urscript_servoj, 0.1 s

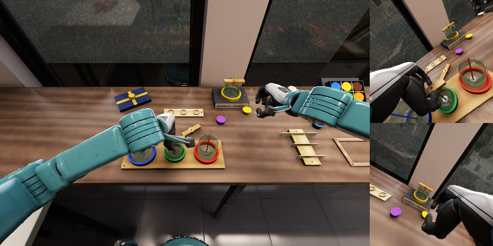R joints 59 63 -67 121 28 -57 78, 526 -241 988, 25 21 -95, 97 -11 23, 9, tips 18 30 107, 18 63 108, 6 44 74. L joints 45 22 -61 123 16 -99 71, 424 38 947, 0 -14 -99, -100 -1 0, 8, tips 18 -30 106, 18 -63 108, 6 -45 63. Torso joints 344. Base. Head 0 51. Camera 132 0 1394, 63 0 -78, 0 -100 0
servoj([1.0367, 1.0942, -1.1731, 2.1031, 0.4843, -0.9990, 1.3583]) # right
rq_move(232) # right
set_thumb([0.018, 0.030, 0.107]) # right
set_index([0.018, 0.063, 0.108]) # right
set_middle([0.006, 0.044, 0.074]) # right
servoj([0.7902, 0.3769, -1.0572, 2.1539, 0.2716, -1.7339, 1.2439]) # left
rq_move(233) # left
set_thumb([0.018, -0.030, 0.106]) # left
set_index([0.018, -0.063, 0.108]) # left
set_middle([0.006, -0.045, 0.063]) # left
set_torso([0.344])
set_base([0.000, 0.000, 0.0000])
set_head([-0.0004, 0.8915])

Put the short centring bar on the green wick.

set_index([0.018, 0.064, 0.108]) # right
servoj([0.7545, 0.3891, -1.0791, 2.1255, 0.2323, -1.6756, 1.2474]) # left
rq_move(255) # left
set_thumb([0.018, -0.034, 0.105]) # left
set_index([0.019, -0.057, 0.105]) # left
